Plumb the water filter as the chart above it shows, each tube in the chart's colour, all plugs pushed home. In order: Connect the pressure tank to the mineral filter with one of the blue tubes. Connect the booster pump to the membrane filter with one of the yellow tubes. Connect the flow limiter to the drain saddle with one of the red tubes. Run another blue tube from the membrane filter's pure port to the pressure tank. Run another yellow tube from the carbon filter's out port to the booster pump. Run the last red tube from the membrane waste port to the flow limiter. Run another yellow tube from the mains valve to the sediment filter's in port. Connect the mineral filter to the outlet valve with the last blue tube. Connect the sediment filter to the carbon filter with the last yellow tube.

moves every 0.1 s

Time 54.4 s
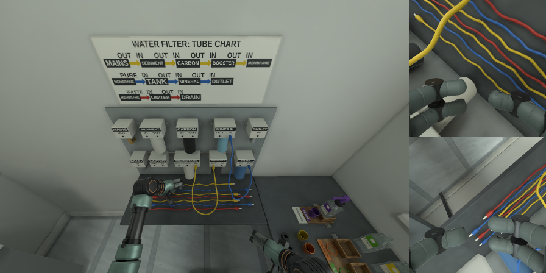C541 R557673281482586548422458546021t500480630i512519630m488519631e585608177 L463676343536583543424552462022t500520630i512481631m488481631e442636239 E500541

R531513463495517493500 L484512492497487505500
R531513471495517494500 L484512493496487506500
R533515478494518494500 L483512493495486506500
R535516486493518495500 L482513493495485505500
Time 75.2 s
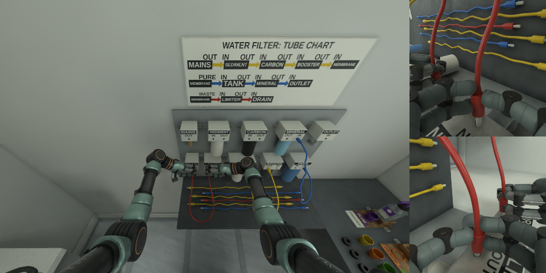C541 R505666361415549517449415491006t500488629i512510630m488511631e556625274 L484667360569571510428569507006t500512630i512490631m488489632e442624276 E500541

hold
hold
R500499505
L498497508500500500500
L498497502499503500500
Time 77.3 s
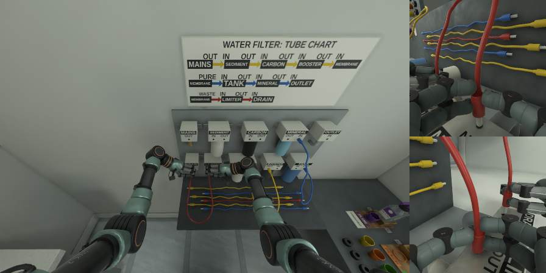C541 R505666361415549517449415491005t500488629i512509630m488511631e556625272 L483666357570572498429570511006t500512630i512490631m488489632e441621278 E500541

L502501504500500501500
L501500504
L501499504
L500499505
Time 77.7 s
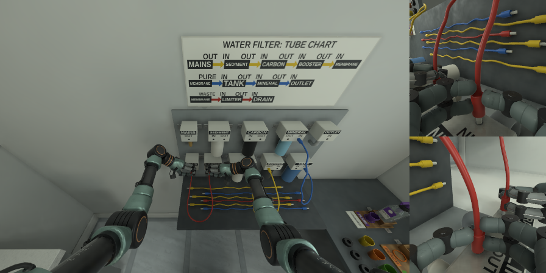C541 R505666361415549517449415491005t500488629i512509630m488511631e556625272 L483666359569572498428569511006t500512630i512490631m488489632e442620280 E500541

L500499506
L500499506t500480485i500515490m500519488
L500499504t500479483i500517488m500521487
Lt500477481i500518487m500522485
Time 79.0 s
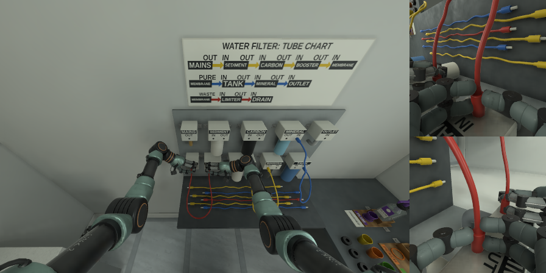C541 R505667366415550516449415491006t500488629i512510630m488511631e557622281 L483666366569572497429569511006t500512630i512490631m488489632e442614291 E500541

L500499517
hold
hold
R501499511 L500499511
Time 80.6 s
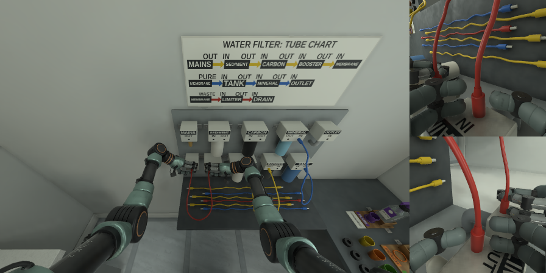C541 R505666362415549517449415491023t500480630i512520630m488520631e556624273 L483666361569572498428569511023t500521629i512481631m488481630e442617283 E500541

R508495483 L494493485
R512493473 L491489476
R515492466500500500500 L488488469
R522497460500505497500 L481492464501495501500
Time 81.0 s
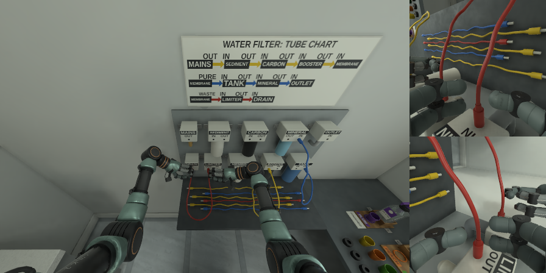C542 R511664350416550518448415491022t500480630i512519630m488519631e559630262 L478662351569572499428569510023t500520629i512481631m488481630e439624273 E500541

R528504460500509494500 L475499463501490504500
R529510465500513493500 L473505467501487505500
R531514471500515492500 L472509473502485506500
R530515475500515491500 L473510478502484507500
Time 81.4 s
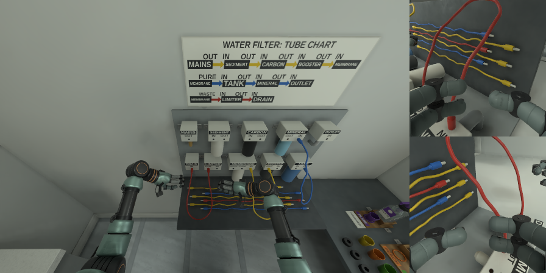C541 R524669337427560534438422503022t500480630i512519630m488519631e566635240 L466665339561578515422562497023t500520629i512481631m488481630e431632254 E500541

R529515478499515490500 L473511481501483507500
R529515479498515491500 L473511482500484506500
R529515478498515491500 L473511482500484506500
R528514477497515491500 L473510483500484507500
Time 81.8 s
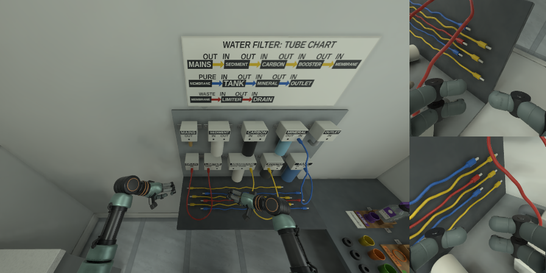C541 R537676328445570546430432520022t500480630i512519630m488519631e571634223 L454670332548583529419554477022t500520629i512481631m488481630e423634238 E500541

R529515477497516491500 L472510484499484507500
R529514477496516491500 L472510486498484507500
R528514477496515492500 L471510486498484507500
R526512479496514493500 L473508488498485506500
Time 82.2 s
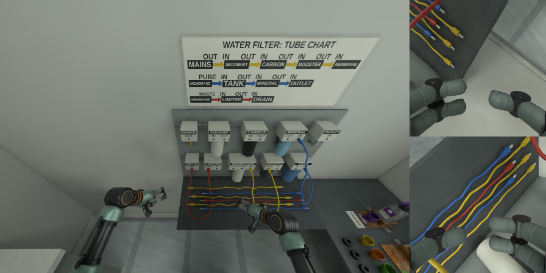C541 R549682319465578552429442540022t500480630i512519630m488519631e574631210 L442675326532588536422546457022t500520629i512481631m488481630e416632228 E500541

R523511481496512493500 L477507490498487505500
R520509483496511494500 L480506492498489504500
R515506487497508496500 L484504494499492503500
R508503492498504498500 L491502497499496502500
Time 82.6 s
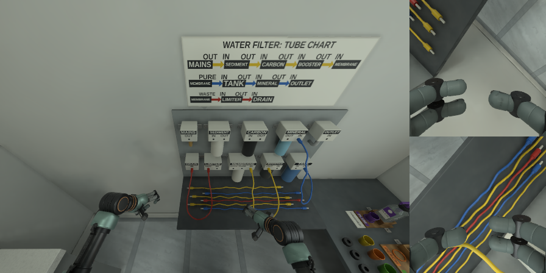C541 R557686313479583552432449552022t500480630i512519630m488519631e575629204 L433677324522590538427541445022t500520629i512481631m488481630e412630223 E500541

hold
hold
hold
hold
hold
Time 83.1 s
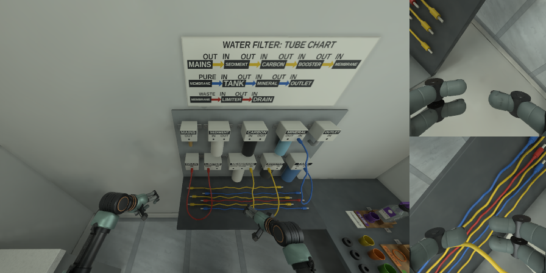C541 R558686312479583552432450553022t500480630i512519630m488519631e575629203 L433677324521590537427540445022t500520629i512481631m488481630e411630223 E500541

B499494500
B499482500
B498469500
R506501499 B497457500
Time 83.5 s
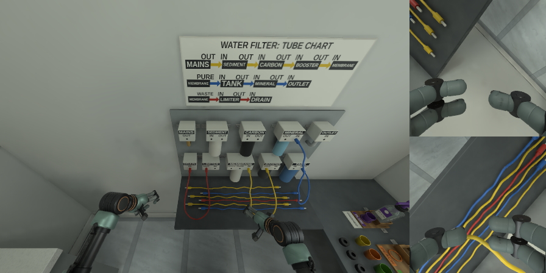C541 R559686312479583552431450553022t500480630i512519630m488519631e578629203 L435678324522590537427540445022t500520629i512481631m488481630e415630223 E500541

B495447500
B495441500
L500499498 B495436500
B495437500
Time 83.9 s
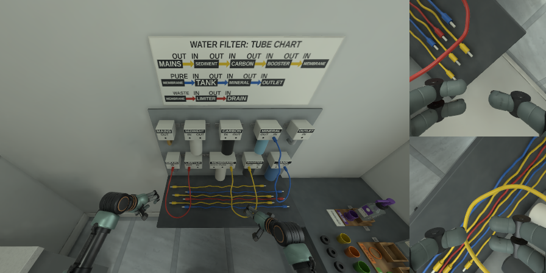C541 R557686312479583552432450553022t500480630i512519630m488519631e575629203 L433677324521590537427540445022t500520629i512481631m488481630e411630223 E500541

B495437500
B495443500
B496448500
B497458500
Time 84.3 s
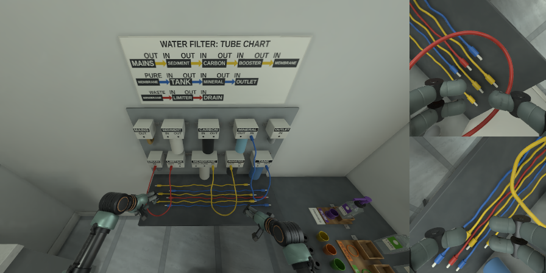C541 R557686312479583552432450553022t500480630i512519630m488519631e574629203 L433677324521590537427540445022t500520629i512481631m488481630e410630223 E500541

B498470500
B499481500
hold
hold
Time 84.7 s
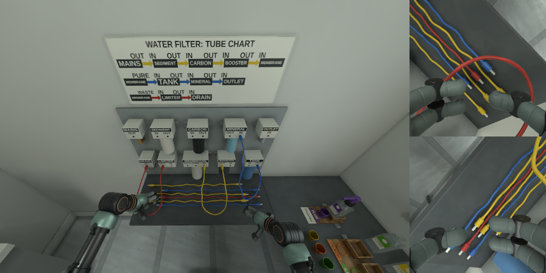C541 R557686312478583552432449553022t500480630i512519630m488519631e573629203 L432677324521590537427540445022t500520629i512481631m488481630e409629223 E500541

hold
hold
hold
hold
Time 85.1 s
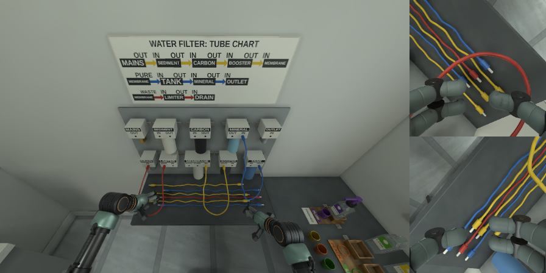C541 R558686312479583552432450553022t500480630i512519630m488519631e576629203 L433677324522590537427540445022t500520629i512481631m488481630e412630223 E500541

hold
hold
hold
hold
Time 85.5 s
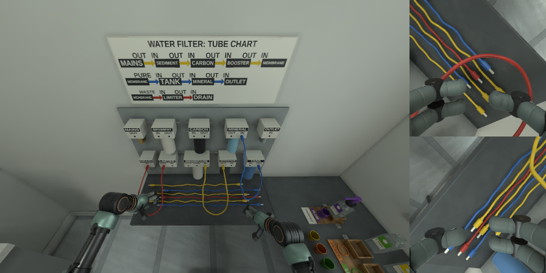C541 R558686312479583552432450553022t500480630i512519630m488519631e575629203 L433677324521590537427540445022t500520629i512481631m488481630e411630223 E500541

R507504501499504498500 L492501497499496501500
R516509503497508497500 L484504495498492503500
R523512504495511496500 L477507493498489504500
R528514505493513495500 L472510492497486505500
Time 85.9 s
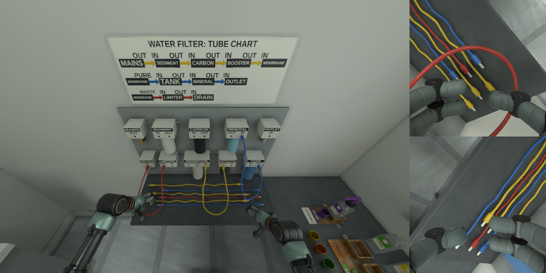C541 R564690313487586550436455562022t500480630i512519630m488519631e576630206 L427679322515592537432536437022t500520629i512481631m488481630e408628222 E500541

R531514504492515494500 L470512492496484505500
R533513503492516494500 L470514492495484505500
R534512502492517495500 L471516492495484505500
R534511501491516496500 L473517492494483505500
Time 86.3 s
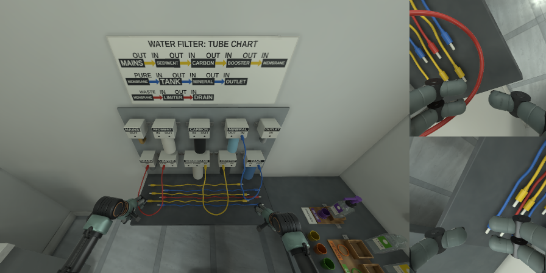C541 R578696315504592540449468580022t500480630i512519630m488519631e579631213 L414686319500595532446527420022t500520629i512481631m488481630e405626221 E500541

R536510500491516496500 L474519493494483505500
R536509499491516496500 L476520494494484505500
R536508500490516497500 L476522495493484505500
R536508504490516498500 L476523498492483504500
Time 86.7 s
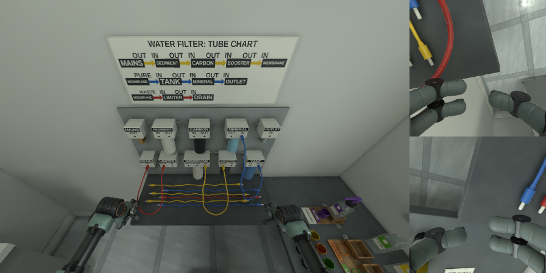C541 R593700315517596524468482593022t500480630i512519630m488519631e585631222 L402695317487597521466516407022t500520629i512481631m488481630e407628225 E500541

R535509513490516499500 L477525507492483503500
R531510522491515499500 L481524519493484503500
R516510534494510499500 L495519533496489502500
R499509541497505500500 L511513541498496501500
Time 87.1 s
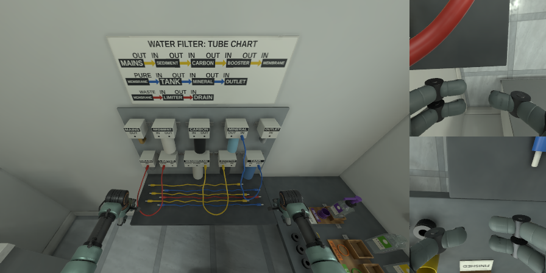C541 R606705323521597508488494599022t500480630i512519630m488519631e586631241 L395705324480598508487505401022t500520629i512481631m488481630e413630242 E500541

R485506535 L529508536
R477504523 L543505524
R474503512 L550503512
R474502506 L551501506
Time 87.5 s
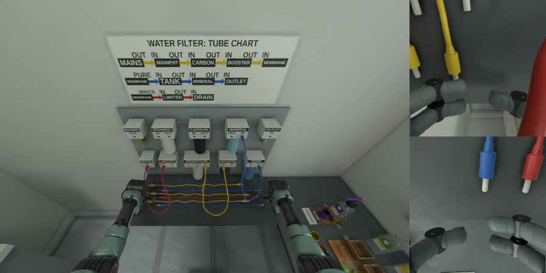C542 R597708334521598507490495599022t500480630i512519630m488519631e577630253 L412708335480598507488504401022t500520629i512481631m488481630e428632253 E500541

R477502502 L546500504
R480501502 L540501502
R484500501 L531502501
R487500500 L523501500
